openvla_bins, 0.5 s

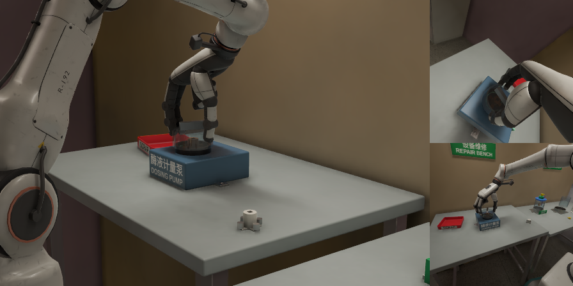R -49 -29 1437, 1 97 23, -68 -16 71, 81, tips 22 16 177, 34 118 178, 8 119 178, -15 60 79, -31 59 72. Camera 408, 0 -97 -23

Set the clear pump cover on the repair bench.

128 125 128 128 52 110 124 128 128 128 128 128 128 128 128 128 128 128 128 128 128 128
